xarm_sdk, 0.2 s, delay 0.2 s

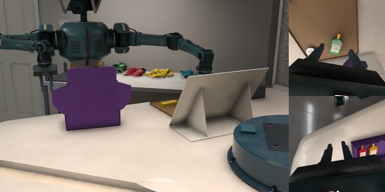R 361 -224 142, 0 1 -100, 1 100 1, 30. L 521 535 88, 0 -1 -100, 29 96 -1, 78. Base. Camera 2005 -180 542, -93 25 -27, 26 96 -1
right.set_servo_cartesian([360.7, -224.3, 142.5, 179.5, 0.0, 179.4])
right.set_gripper_position(231)
left.set_servo_cartesian([521.0, 534.8, 88.2, -179.6, 0.4, 163.4])
left.set_gripper_position(604)
base.move(0.0, 0.0, 0.0)

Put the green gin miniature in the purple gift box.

right.set_servo_cartesian([360.4, -224.4, 142.6, 179.5, 0.0, 179.4])
left.set_servo_cartesian([528.6, 534.9, 28.9, -179.7, 0.5, 163.4])
